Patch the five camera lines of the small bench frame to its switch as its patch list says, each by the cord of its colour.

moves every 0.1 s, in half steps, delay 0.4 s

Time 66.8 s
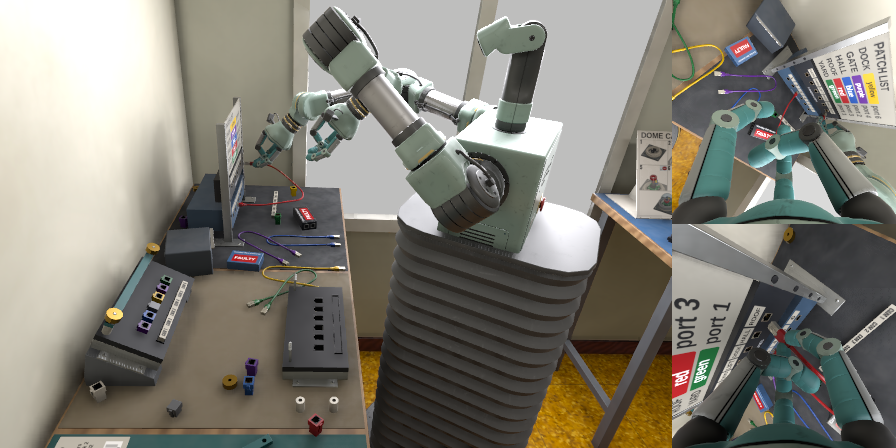C529 R445635588433574494574567506015t500528600i508505647m491505647e553575597 L489602530429571504430429504032t500471602i518489647m482490647e503529471

R502496500 L502498500
R502496502
hold
hold
L502498498
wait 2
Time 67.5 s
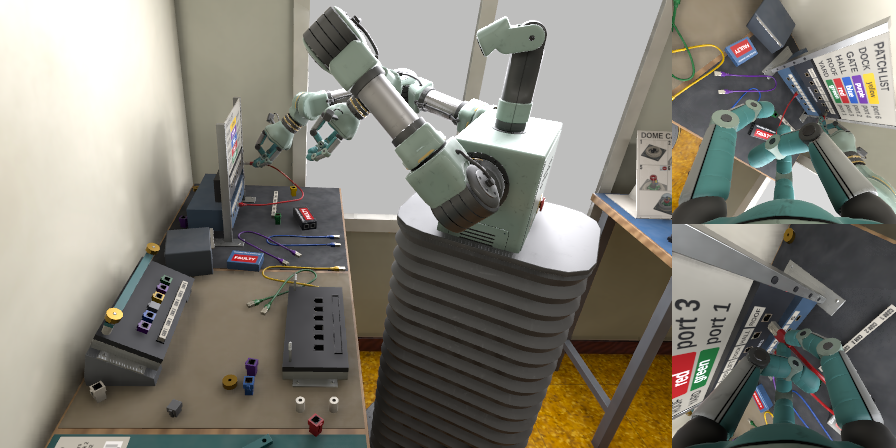C529 R445634589433574494574567507015t500527600i508505647m491505647e554575597 L489602530429571504430429504032t500471602i518489647m482490647e503529472

R498498496
R492500494502502502500 L502498498
R488500492
R488500492
hold
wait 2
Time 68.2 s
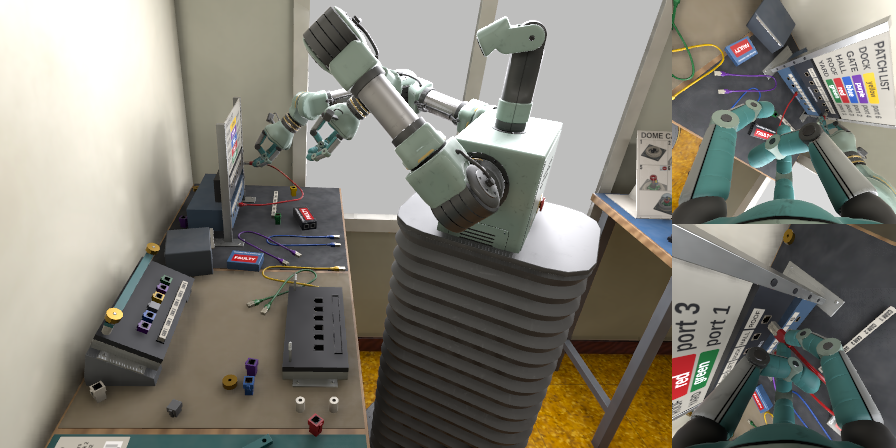C529 R445635589433574494574567506015t500528600i508505647m491505647e553575597 L489602531429571504430429504032t500471602i518489647m482490647e503529472

hold
R498496498
R496496498
R492496496
R494496496
R496496496
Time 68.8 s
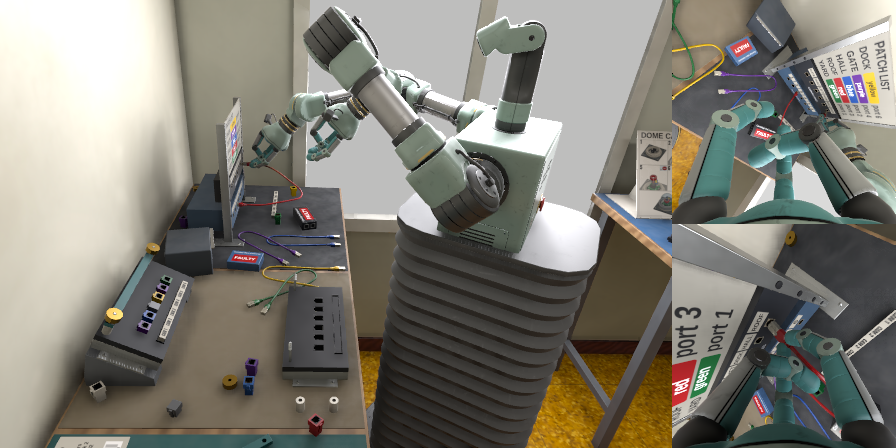C529 R443635588433574495574567506015t500528600i508505647m491505647e552576595 L489602531429571504430429504032t500471602i518489647m482490647e503529472

R498496498500500500500
hold
hold
hold
hold
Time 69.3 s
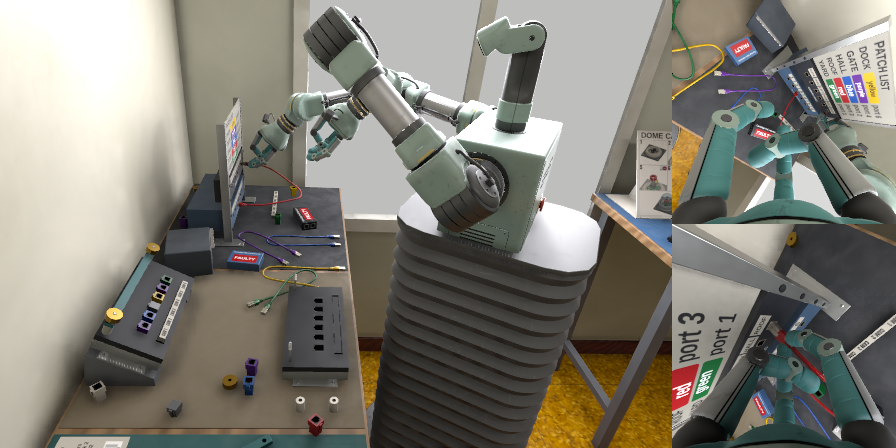C529 R441635588433574495574567506016t500528600i508506647m491506647e551577594 L489602531429571504430429504032t500471602i518489647m482490647e503529472

R504498496
R506498496
R508496498500500498500
R510496498
hold
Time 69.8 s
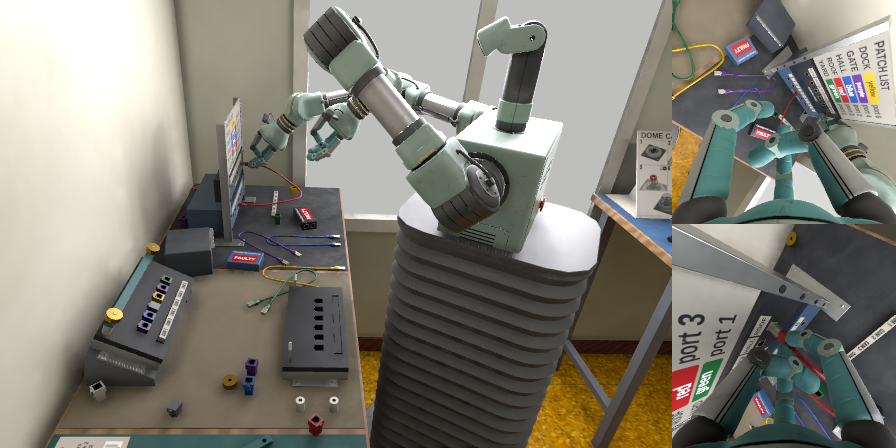C529 R441635589433574495574567506016t500528600i508507647m491506647e550577594 L489602531429571504430429504032t500472602i518489647m482490647e503529472

hold
hold
hold
hold
R500496498500498496500
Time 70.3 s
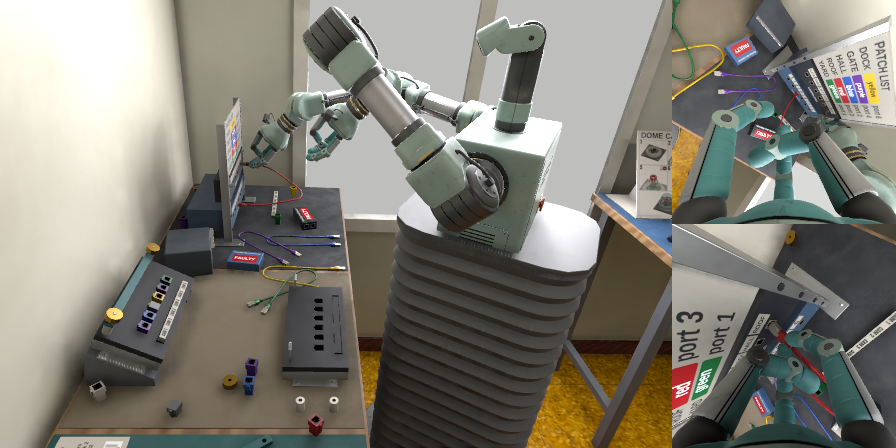C529 R442635588434575495574566506016t500528600i508507647m491506647e551577595 L489602531429571504430429504032t500471602i518489647m482490647e503529472

R496496498500498494500
R494496496500498494500
R494496496500498496500
hold
R498496496
hold
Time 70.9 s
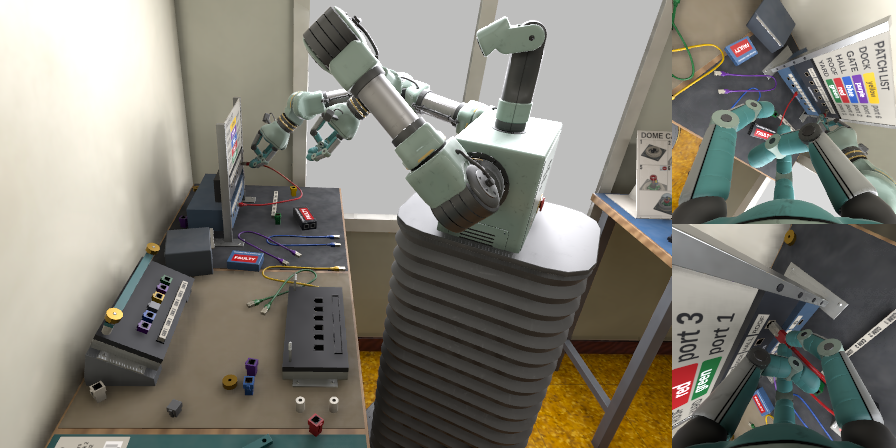C529 R442635589435576495575565507016t500528600i508507647m491506647e550577594 L489602531429571504430429504032t500471602i518489647m482490647e503529472

hold
hold
hold
R504496496
R506496496
